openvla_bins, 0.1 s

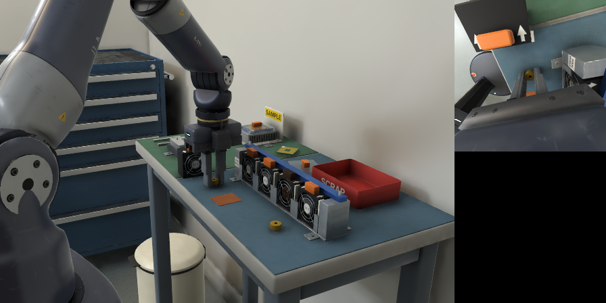R -28 58 963, 0 95 32, 86 -17 48, 18. Base. Camera 382, 0 -95 -32

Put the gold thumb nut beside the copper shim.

128 128 129 128 128 128 24 128 128 128
